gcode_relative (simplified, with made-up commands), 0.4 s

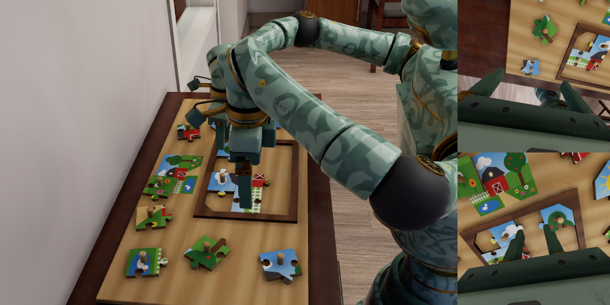R 579 -50 1008, 8 0 -100, -13 -99 -1, 38. L 475 286 1151, 0 0 -100, 0 -100 0, 110. Base. Camera 399 927 1655, 14 -81 -57, -99 -14 -5

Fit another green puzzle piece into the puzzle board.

T1 G91 G1 X71.0 Y-80.0 Z-0.8 A-0.3 B-4.4 C7.3 S37.8
